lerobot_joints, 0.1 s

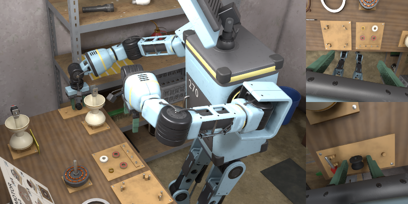R joints 67 49 -76 54 -101 72 -98, 504 -495 30, -1 -1 -100, 98 21 -1, 48. L joints 107 14 -92 103 -81 88 -91, 367 -2 299, 0 0 -100, 0 -100 0, 110. Torso joints 517. Base. Camera 689 1052 1199, -29 -75 -59, -95 32 6
{"right_j1.pos": 67.1, "right_j2.pos": 49.0, "right_j3.pos": -75.8, "right_j4.pos": 53.5, "right_j5.pos": -100.9, "right_j6.pos": 71.5, "right_j7.pos": -98.3, "right_grip.pos": 43, "left_j1.pos": 106.7, "left_j2.pos": 14.1, "left_j3.pos": -91.9, "left_j4.pos": 103.0, "left_j5.pos": -81.2, "left_j6.pos": 88.4, "left_j7.pos": -91.3, "left_grip.pos": 100, "t1.pos": 517.2, "forward.pos": 0.0, "left.pos": 0.0, "turn_left.pos": 0.0}

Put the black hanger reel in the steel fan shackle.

{"right_j1.pos": 67.1, "right_j2.pos": 49.0, "right_j3.pos": -75.8, "right_j4.pos": 53.5, "right_j5.pos": -100.9, "right_j6.pos": 71.5, "right_j7.pos": -98.3, "right_grip.pos": 7, "left_j1.pos": 106.7, "left_j2.pos": 14.1, "left_j3.pos": -91.9, "left_j4.pos": 103.0, "left_j5.pos": -81.2, "left_j6.pos": 88.4, "left_j7.pos": -91.3, "left_grip.pos": 100, "t1.pos": 517.1, "forward.pos": 0.0, "left.pos": 0.0, "turn_left.pos": 0.0}
